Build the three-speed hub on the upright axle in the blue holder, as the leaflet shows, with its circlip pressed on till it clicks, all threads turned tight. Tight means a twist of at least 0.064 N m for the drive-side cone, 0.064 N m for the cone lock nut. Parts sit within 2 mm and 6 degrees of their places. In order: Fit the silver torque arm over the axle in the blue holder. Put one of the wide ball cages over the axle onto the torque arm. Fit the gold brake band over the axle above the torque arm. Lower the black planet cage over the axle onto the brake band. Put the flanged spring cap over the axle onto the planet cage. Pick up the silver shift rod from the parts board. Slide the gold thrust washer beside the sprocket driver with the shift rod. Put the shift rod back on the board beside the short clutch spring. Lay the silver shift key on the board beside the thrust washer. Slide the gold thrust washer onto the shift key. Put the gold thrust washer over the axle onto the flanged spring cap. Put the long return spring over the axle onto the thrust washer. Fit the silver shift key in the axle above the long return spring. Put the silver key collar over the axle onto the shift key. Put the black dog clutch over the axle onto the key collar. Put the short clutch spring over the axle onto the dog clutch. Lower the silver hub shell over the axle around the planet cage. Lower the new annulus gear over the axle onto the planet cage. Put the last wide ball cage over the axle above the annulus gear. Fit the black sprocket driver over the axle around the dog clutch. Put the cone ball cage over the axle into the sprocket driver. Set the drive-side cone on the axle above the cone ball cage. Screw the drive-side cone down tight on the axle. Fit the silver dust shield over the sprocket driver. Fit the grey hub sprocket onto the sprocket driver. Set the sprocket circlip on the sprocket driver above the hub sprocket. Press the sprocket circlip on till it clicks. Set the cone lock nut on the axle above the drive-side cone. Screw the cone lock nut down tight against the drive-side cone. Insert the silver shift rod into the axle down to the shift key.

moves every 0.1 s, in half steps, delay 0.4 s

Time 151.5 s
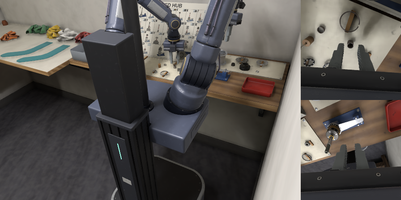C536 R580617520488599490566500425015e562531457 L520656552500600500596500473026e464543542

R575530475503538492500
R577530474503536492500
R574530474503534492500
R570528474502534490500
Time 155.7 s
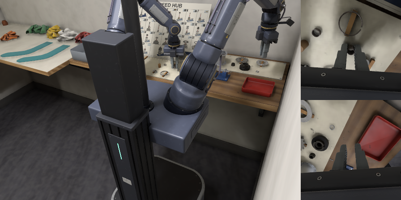C536 R621634507500600500503500400015e571536461 L519663551500600500596500473014e468546544

L541424475
L555418467
L562420464
L569420460e523496484
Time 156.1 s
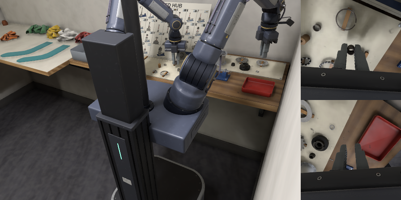C536 R621634507500600500503500400015e571536461 L522655550500600500596500473014e465543542

L569422460
L569422460
L571428459
L575436457
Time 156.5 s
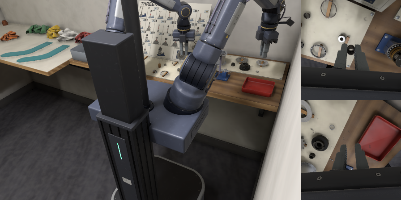C536 R621634507500600500503500400015e571536461 L536637543500600500596500473014e467539535

R497498499 L569450460
L559466466
L545478473
L530490480
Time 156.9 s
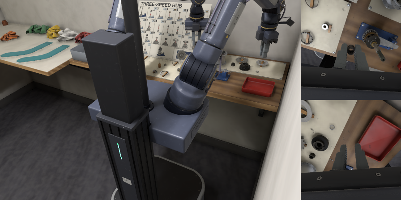C536 R621634507500600500503500400015e571536461 L549624536500600500596500473014e473539532

L517496489
hold
hold
hold
